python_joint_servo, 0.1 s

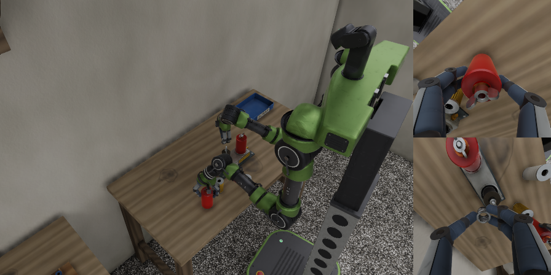R joints -28 16 102 -35 -96 -127, 547 -49 1022, 0 0 -100, -81 58 0, 15, tips 0 -16 145, 12 16 146, -12 16 146. L joints -8 -7 110 -30 -76 -132, 464 219 910, 0 0 -100, 77 64 0, 50, tips 0 34 145, 12 -33 146, -12 -33 146. Torso joints 728. Base. Camera -148 1029 2304, 42 -57 -70, -81 -58 -2
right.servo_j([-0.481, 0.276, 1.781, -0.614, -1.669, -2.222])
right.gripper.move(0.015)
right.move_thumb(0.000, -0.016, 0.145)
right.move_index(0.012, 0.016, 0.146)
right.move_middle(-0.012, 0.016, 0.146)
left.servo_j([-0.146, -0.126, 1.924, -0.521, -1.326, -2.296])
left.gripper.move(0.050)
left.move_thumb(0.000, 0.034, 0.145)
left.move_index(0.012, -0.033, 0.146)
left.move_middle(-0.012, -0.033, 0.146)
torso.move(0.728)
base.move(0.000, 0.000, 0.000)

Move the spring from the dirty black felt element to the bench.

right.servo_j([-0.382, 0.362, 1.611, -0.559, -1.532, -2.276])
right.gripper.move(0.001)
right.move_thumb(0.000, -0.009, 0.143)
right.move_index(0.012, 0.010, 0.144)
right.move_middle(-0.012, 0.009, 0.144)
left.servo_j([-0.147, -0.124, 1.924, -0.521, -1.328, -2.296])
left.gripper.move(0.035)
left.move_thumb(0.000, 0.013, 0.140)
left.move_index(0.012, -0.015, 0.142)
left.move_middle(-0.012, -0.014, 0.142)
